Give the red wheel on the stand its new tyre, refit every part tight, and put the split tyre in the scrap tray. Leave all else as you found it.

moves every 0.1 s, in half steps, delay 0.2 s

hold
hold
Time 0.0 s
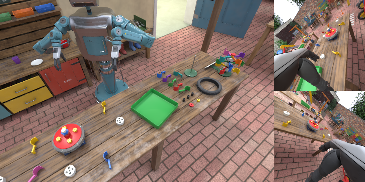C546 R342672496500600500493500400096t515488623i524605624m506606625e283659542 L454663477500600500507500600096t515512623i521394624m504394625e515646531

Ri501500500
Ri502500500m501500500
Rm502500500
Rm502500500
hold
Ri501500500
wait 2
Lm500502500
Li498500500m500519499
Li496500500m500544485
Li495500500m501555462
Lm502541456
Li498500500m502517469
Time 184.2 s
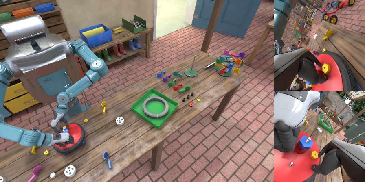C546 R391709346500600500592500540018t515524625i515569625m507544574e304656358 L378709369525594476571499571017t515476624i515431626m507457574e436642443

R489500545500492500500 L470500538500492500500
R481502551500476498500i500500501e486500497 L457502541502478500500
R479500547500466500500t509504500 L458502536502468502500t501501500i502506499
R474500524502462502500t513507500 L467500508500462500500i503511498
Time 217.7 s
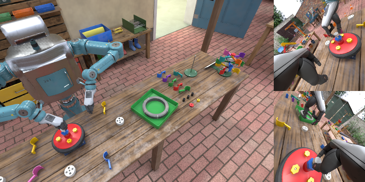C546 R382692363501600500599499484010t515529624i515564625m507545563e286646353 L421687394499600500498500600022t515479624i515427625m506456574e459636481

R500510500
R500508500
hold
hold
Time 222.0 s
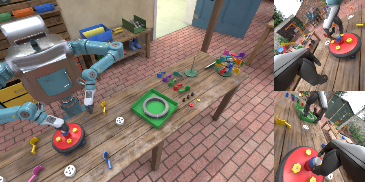C546 R382693363501600500599499484022t515521624i515572625m506544574e286647354 L421687394499600500498500600022t515479624i515427625m506456574e459636481

R448476465500506500500
R431488452500510500500
R419496445500510500500e417486511
R415496445500510500500e417484517
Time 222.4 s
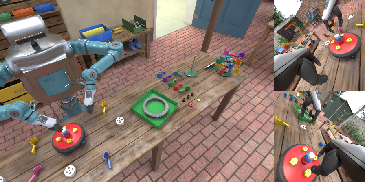C546 R372688356501600500598499480022t515521624i515572625m506544574e275644354 L421687394499600500498500600022t515479624i515427625m506456574e459636481

R413494443500510500500e418486523
R415494445500510502500
R419496447500510502500
R425498449500510500500
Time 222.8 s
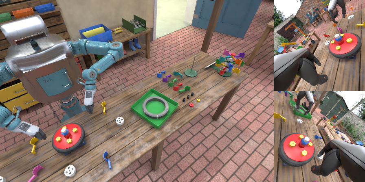C546 R353687344501600499596499473022t515521624i515572625m506544574e258641359 L421687394499600500498500600022t515479624i515427625m506456574e459635481

R440498460502508500500
R460498472
R481498485500502500500
R494500496
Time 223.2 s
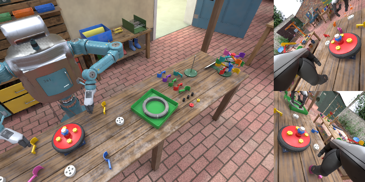C546 R341686336501600500595500468022t515521624i515572625m506544574e248640363 L421687394499600500498500600022t515479624i515427625m506456574e459636481

hold
hold
hold
hold
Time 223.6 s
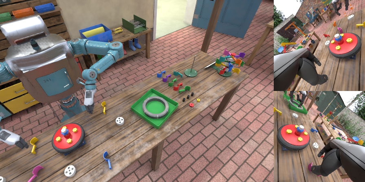C546 R340686335501600500594499467022t515521624i515572625m506544574e248640364 L421687394499600500498500600022t515479624i515427625m506456574e459636481

hold
hold
hold
hold
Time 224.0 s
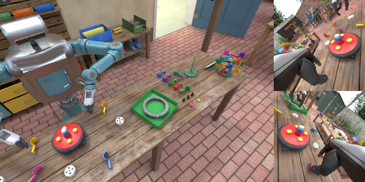C546 R340686335501600500594499467022t515521624i515572625m506544574e248640364 L421687394499600500498500600022t515479624i515427625m506456574e459636481

hold
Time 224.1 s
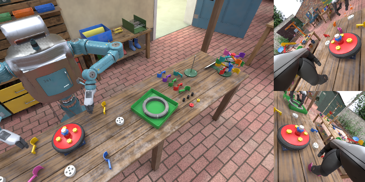C546 R340686335501600500594499467022t515521624i515572625m506544574e248640364 L421687394499600500498500600022t515479624i515427625m506456574e459636481

hold
hold
hold
hold
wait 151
done
